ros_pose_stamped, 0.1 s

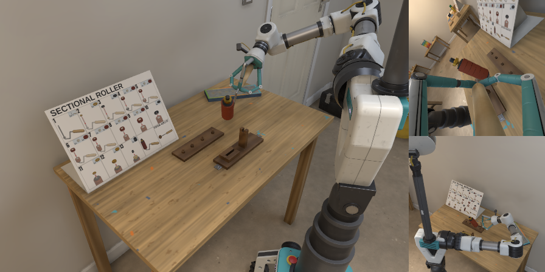R 420 -304 987, 25 79 -56, -1 -58 -82, 2, tips 0 -7 166, 7 6 167, -5 4 167. Base. Camera 240 731 1555, 23 -77 -59, -96 -29 1
pose: {position: {x: 0.4195, y: -0.3041, z: 0.9868}, orientation: {x: -0.881, y: 0.060, z: -0.108, w: 0.456}}
gripper: {position: 0.0025}
thumb: {thumb_x: 0.0000, thumb_y: -0.0067, thumb_z: 0.1658}
index: {index_x: 0.0073, index_y: 0.0060, index_z: 0.1673}
middle: {middle_x: -0.0053, middle_y: 0.0043, middle_z: 0.1667}
base: {forward: 0.0000, left: 0.0000, turn_left: 0.000}

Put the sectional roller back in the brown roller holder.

pose: {position: {x: 0.3877, y: -0.2509, z: 0.9855}, orientation: {x: -0.830, y: 0.109, z: -0.120, w: 0.533}}
gripper: {position: 0.0181}
thumb: {thumb_x: 0.0010, thumb_y: 0.0080, thumb_z: 0.1559}
index: {index_x: -0.0193, index_y: -0.0074, index_z: 0.1453}
middle: {middle_x: 0.0171, middle_y: -0.0065, middle_z: 0.1496}
base: {forward: 0.0000, left: -0.0001, turn_left: 0.000}
